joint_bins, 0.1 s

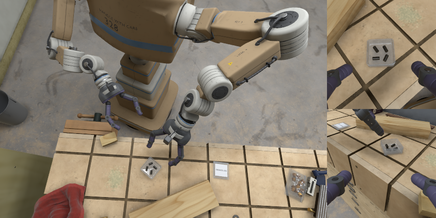R joints 51 -2 -53 102 -42 -47 153, 419 175 79, 45 82 -36, 87 -49 0, 80, tips 0 -48 146, 0 48 146. L joints -23 132 21 122 -31 -3 -134, 484 337 92, 62 -17 -76, -26 -97 0, 79, tips 0 48 146, 0 -47 147. Torso joints 423. Camera 567 340 733, -35 -9 -93, -41 91 6

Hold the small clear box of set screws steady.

130 127 129 129 124 127 131 161 128 128 128 128 128 128 131 130 126 129 129 129 129 161 128 128 128 128 128 128 122
